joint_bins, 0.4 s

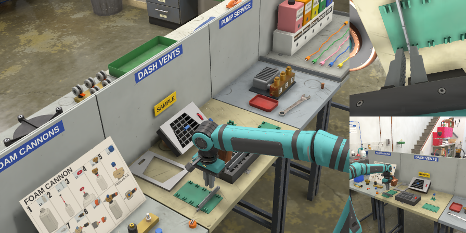R joints -22 -14 116 -1 78 98, 476 165 82, 0 -1 -100, 97 24 0, 9. Camera -452 914 1234, 68 -46 -58, -60 -79 -8

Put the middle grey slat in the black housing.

125 128 130 128 126 131 22
